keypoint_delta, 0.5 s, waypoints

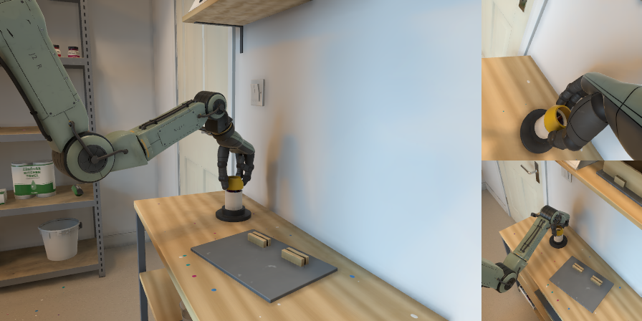R -18 271 1061, 0 100 0, 64 1 77, 52, tips 19 18 149, 31 89 150, 8 89 150, -13 52 67. Camera 1201, 0 19 98, 100 -1 0

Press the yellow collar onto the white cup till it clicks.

R501505500510499511491499488t501519497i499491498m500491497r500500500
